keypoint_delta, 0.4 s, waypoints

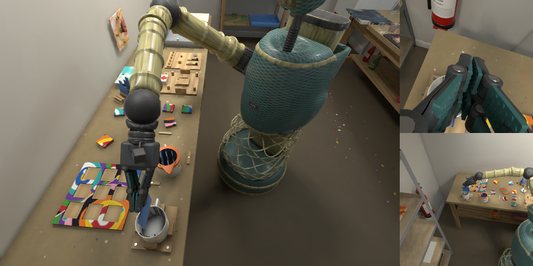R -148 466 175, -6 67 -74, -100 0 7, 1. Base. Camera 682, 0 76 65, 100 -1 0

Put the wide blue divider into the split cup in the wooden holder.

R507510488495500500504500499 B500500500
